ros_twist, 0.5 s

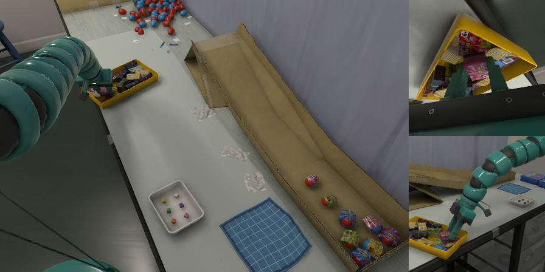R 423 492 40, 21 42 -88, -90 43 -1, 31. Camera 349 -479 732, 31 62 -72, 89 -45 -1

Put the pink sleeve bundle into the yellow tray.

twist: {linear: {x: -0.001, y: 0.002, z: -0.022}, angular: {x: 0.01, y: 0.00, z: 0.00}}
gripper: {position: 0.046}
